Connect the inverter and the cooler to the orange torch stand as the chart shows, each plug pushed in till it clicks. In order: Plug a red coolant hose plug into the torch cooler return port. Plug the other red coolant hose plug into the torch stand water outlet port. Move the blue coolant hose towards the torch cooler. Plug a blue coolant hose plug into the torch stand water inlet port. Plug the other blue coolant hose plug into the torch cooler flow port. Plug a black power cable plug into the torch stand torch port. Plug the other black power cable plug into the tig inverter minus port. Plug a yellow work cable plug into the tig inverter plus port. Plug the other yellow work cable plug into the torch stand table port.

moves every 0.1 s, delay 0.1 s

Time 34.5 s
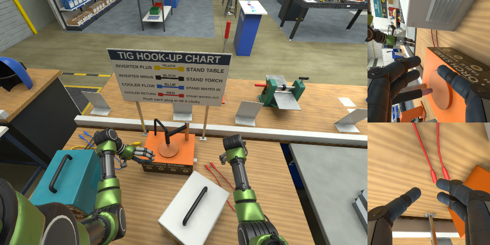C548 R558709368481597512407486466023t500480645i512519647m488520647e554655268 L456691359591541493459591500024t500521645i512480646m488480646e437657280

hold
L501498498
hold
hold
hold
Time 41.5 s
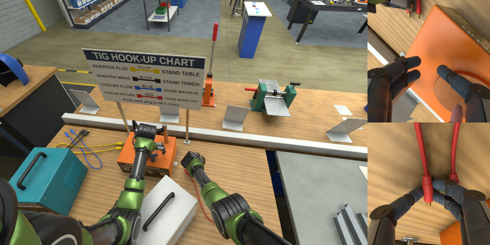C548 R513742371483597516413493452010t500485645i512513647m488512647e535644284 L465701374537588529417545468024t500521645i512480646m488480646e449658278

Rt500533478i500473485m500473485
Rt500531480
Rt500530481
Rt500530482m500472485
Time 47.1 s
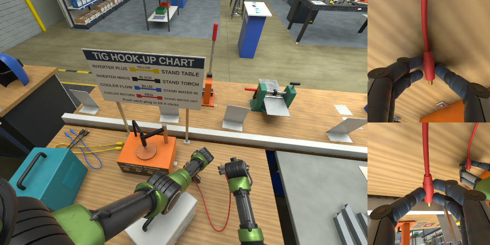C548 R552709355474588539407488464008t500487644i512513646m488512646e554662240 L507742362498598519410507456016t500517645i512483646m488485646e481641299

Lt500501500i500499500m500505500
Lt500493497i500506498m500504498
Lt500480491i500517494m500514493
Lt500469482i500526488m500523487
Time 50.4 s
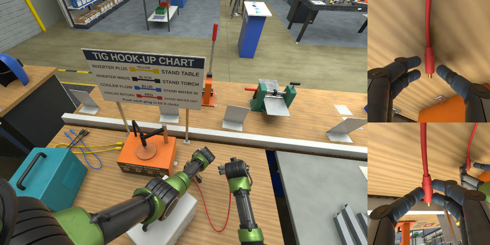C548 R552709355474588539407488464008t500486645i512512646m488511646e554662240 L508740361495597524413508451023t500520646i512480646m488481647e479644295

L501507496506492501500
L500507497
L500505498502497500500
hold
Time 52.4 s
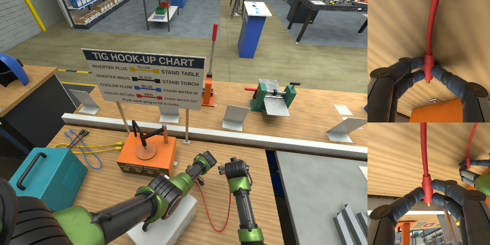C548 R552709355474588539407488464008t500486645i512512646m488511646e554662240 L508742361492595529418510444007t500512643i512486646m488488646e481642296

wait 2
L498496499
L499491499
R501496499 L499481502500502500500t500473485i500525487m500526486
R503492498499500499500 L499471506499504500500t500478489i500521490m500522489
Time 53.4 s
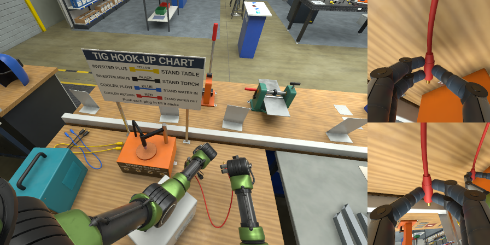C548 R555702354477590538406490466008t500486645i512512646m488511646e554662241 L508725367498596528412511455008t500513644i512486646m488489646e475648291

R522457494495504494500 L486435522503522494500t500470482i500526486m500527485
R523455493495504493500t500524488i500479489 L481432518504524493500
R523454493495504493500t500527486i500477488m500478489 L478430513505524493500
R523454493495505493500t500530483i500474486m500476487 L476429508506524493500
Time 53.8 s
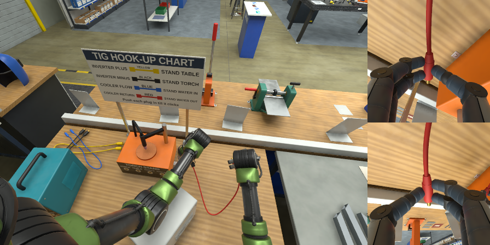C548 R562689352484593534405494471008t500486645i512512646m488511646e554661244 L504705373512595530405519477007t500512644i512486646m488489646e469651288

R523455493495505494500t500531481i500473485m500474486 L475429505507523493500
R522456493495505494500 L474429502507523493500
R521456492495505494500 L472430500507523493500
R521456492495505494500 L470431499507523494500
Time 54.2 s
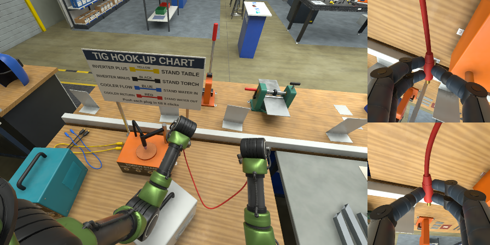C548 R571674350493595529403500477008t500486644i512512646m488511646e555660251 L496681376528591531404528506007t500512644i512486646m488489646e462654284

R521456492495505495500 L467433498508523494500
R520457492495505495500 L464435499508522494500
R518460491495504495500 L464441499508521494500
R516465492496504495500 L466448500508519495500t500473485i500525487m500525486
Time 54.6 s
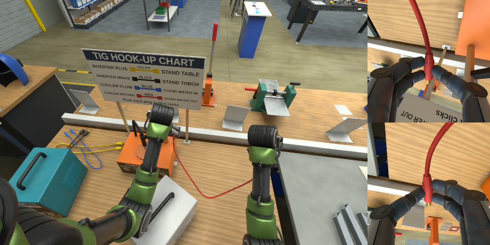C548 R579657347501597524402505483008t500486644i512512646m488511646e556657262 L483655375545584529413534536007t500512644i512486646m488489646e455655286

R513473493497503497500 L473460500507514497500t500478489i500521490m500521489
R509481495498502498500 L481472500505510498500t500480491i500520491m500520490
R505489497 L490485500
R502495498499500499500 Lt500477488i500522489m500522489
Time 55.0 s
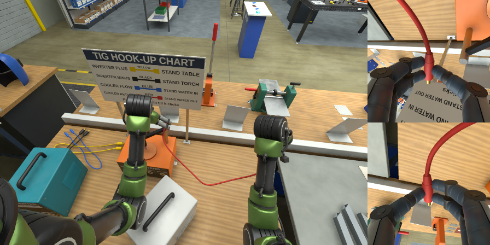C548 R583650345505598521401508486008t500486644i512512646m488510646e558655267 L476644376552581528420534550008t500513644i512486646m488489646e452653290

Lt500473485i500525487m500524487
Lt500470482i500527485m500527485
hold
L499499498t500471483
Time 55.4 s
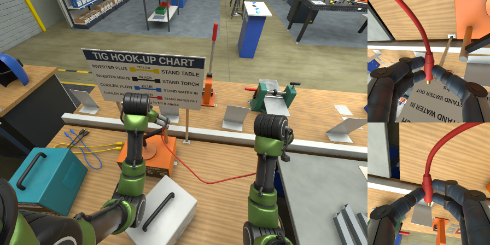C548 R583650345505598520401508486008t500486644i512512646m488510646e557655268 L476644376552581528420534550007t500512644i512486646m488489646e452653290

B499504498
B497510496
B495518493
B493526490
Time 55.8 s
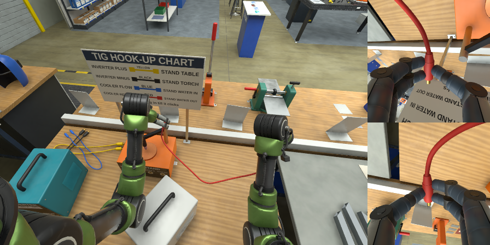C548 R582650345505598520401508486008t500486644i512512646m488510646e556655268 L475644376551581528420533550007t500512644i512486646m488489646e451653290

B491534487
B489541484
B488547482
B487552480
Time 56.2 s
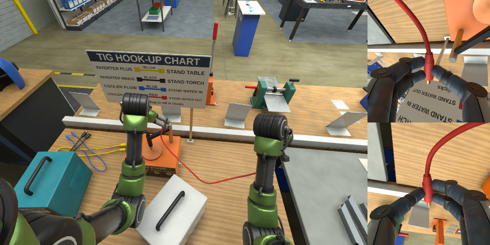C548 R582650345505598520401508486008t500486644i512512646m488511646e557655268 L475644376552581528420534550007t500512644i512487646m488489646e451653290

L500500500500501500500 B485557478
B484561476
B484564475
L497499498 B483567474
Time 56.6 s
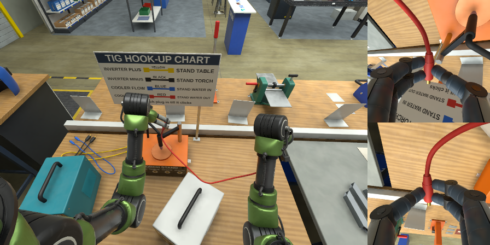C548 R583650345505598520401508486008t500486644i512512646m488511646e560655269 L476644376552581527421533551007t500512644i512487646m488489646e454653290

B482569473
B482569473
B483569473
B483568474
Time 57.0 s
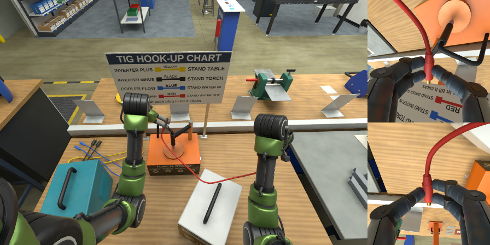C548 R583650345505598520401508486008t500486644i512512646m488511646e558655268 L476644376552581527421534551007t500512644i512487646m488489646e452653291

B483566475
B484562476
B485559477
B486555478
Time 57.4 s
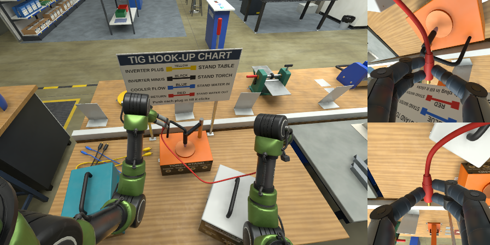C548 R583650345505598520401508486008t500486644i512512646m488511646e558655268 L476644376552581527421534551007t500512644i512487646m488489646e452653291

B487549481
B489543483
B490537486
B492530488
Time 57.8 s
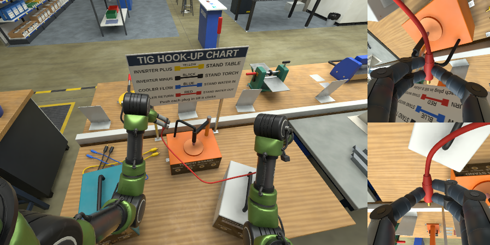C548 R583650345505598520401508486008t500486644i512512646m488511646e559655268 L476644376552581527421534551007t500512644i512487646m488489646e453653291

B494522491
B496514494
B498507498
hold
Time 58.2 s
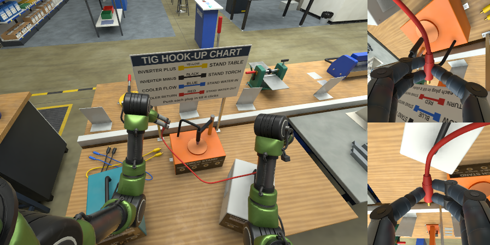C548 R584650345505598520401508486008t500486644i512512646m488511646e559655268 L477644376552581527421534551007t500512644i512487646m488489646e454653291

Lt500472484i500528484
hold
hold
hold
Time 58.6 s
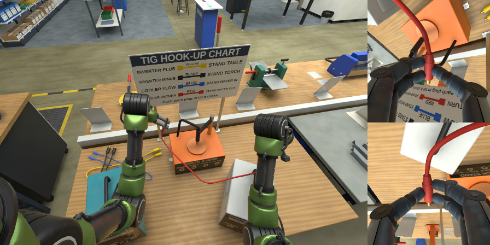C548 R583650345505598520401508486008t500486644i512512646m488511646e557655268 L476644376552581527421534551007t500512644i512487646m488489646e451653290

R492500496502499501500 L499501497
R485502493503498503500 L501503496499500499500
R472505487506497505500 L505506493
R461508480509496508500 L508510490498499498500
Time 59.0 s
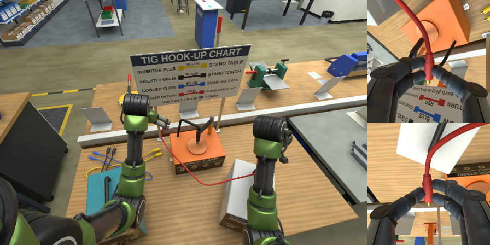C548 R579651344502597523401506485008t500486644i512512646m488511646e556656264 L477645375552581527421535550007t500512644i512487646m488489646e452654289

R450511473510495511500 L511514486497498497500
R443514468510495514500 L512516483496497497500
R441518464508496516500 L514518482496497497500t500474486i500526486m500525486
R443523461505498517500 L514520483496497497500t500479490i500522489m500521489
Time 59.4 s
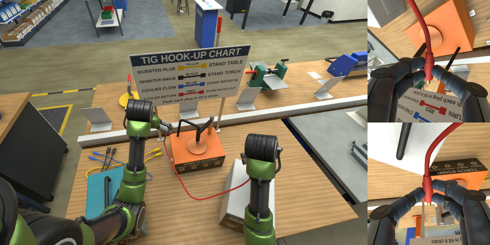C548 R560655335487593535402494480008t500486644i512512646m488511646e554661248 L481651370554580525421539547007t500512644i512487646m488489646e452656284

R447527458501499517500 L515522484495497497500t500481492i500520490m500520490
R452531455498501517500 L516523483495496496500
R457534453495502516500 L517524483495496496500t500480491
R461537450493503516500 L517525482495496496500
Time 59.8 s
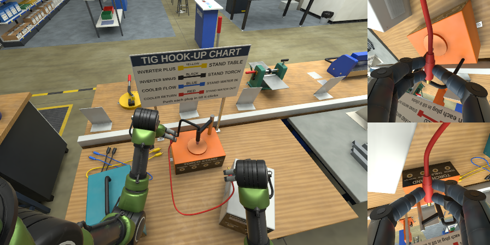C548 R542665320470589535405476480008t500486644i512512646m488511646e555662228 L486659365557579523420545541008t500514645i512488645m488490646e452658278

R467538447491504514500 L517526482495495496500
R473539444489506513500 L518527482496495496500
R481541444488508510500 L519529482496494496500
R489543445488509507500 L519529482496494496500
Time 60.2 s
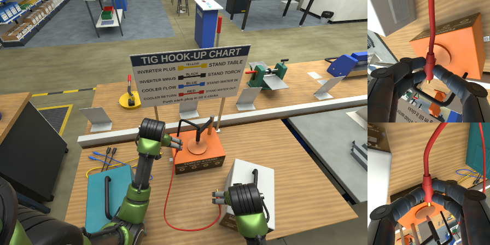C548 R532679302459587528409460490008t500486644i512512646m488511646e562659210 L492668359559578523420551533008t500514645i512488645m488490646e452660270

R499547450489510503500 L519529482496494496500
R508552456491511500500 L519529482496494496500
R516557463493512497500 L518528482496495496500
R520560468494513494500 L518528482496495496500
